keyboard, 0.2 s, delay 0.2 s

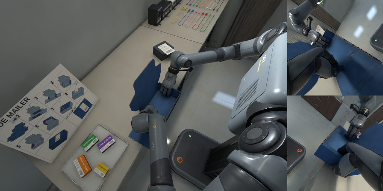R 136 743 513, 1 100 2, -54 2 -84, 12, tips 16 38 121, 25 66 124, 6 67 124, -14 67 120. L -4 724 327, -26 95 20, -60 0 -80, 0, tips 16 -40 123, 24 -53 124, 6 -54 125, -13 -54 121. Base. Camera 1565, -3 84 55, 100 4 0

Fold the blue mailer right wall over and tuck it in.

R> x12 L> d1 f2 s1 i1 j2
